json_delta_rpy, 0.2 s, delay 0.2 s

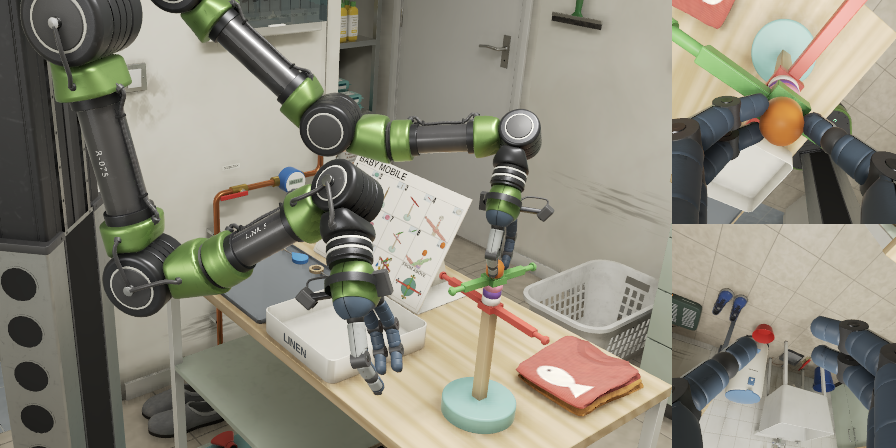R 513 -377 376, 35 -15 -92, 19 98 -9, 38, tips 0 -28 145, 12 27 147, -12 27 146. L 687 80 323, 0 0 -100, -29 -96 0, 24, tips 0 21 145, 12 -19 146, -12 -21 146. Base. Camera 549 -1253 964, -11 91 -40, 99 13 3

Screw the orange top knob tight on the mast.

{"left": {"position": {"x": 0.9, "y": -0.9, "z": -0.9}, "rotation": {"roll": 0.1, "pitch": -0.1, "yaw": 12.1}, "thumb": {"thumb_x": 0.0, "thumb_y": 6.1, "thumb_z": 1.1}, "index": {"index_x": 0.0, "index_y": -5.1, "index_z": 1.0}, "middle": {"middle_x": 0.0, "middle_y": -6.1, "middle_z": 1.1}}}
